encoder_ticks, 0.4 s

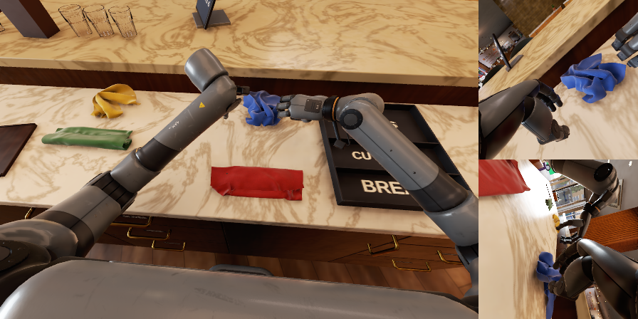R joints 22 52 -26 116 77 -42 -61, 604 -114 73, 61 23 -76, 0 96 29, 24, tips 17 26 124, 25 67 125, 6 67 124, -14 68 121. L joints 36 25 -33 108 18 -91 43, 610 85 81, 1 0 -100, -100 9 -1, 40, tips 17 -19 123, 26 -75 125, 6 -75 125, -15 -75 121. Torso joints 688. Base. Head 5 56. Camera 121 6 511, 56 5 -83, 8 -100 0
2301,2639,1757,3363,2929,1573,1358,24,17,26,124,25,67,125,6,67,124,-14,68,121,2452,2337,1671,3276,2256,1016,2534,40,17,-19,123,26,-75,125,6,-75,125,-15,-75,121,688,0,0,2048,2102,2683

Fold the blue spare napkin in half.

2308,2621,1737,3348,2910,1581,1359,15,17,29,124,25,65,125,6,65,125,-14,64,121,2453,2337,1671,3276,2256,1016,2534,40,17,-19,123,26,-75,125,6,-75,125,-15,-75,121,688,0,0,2048,2102,2683
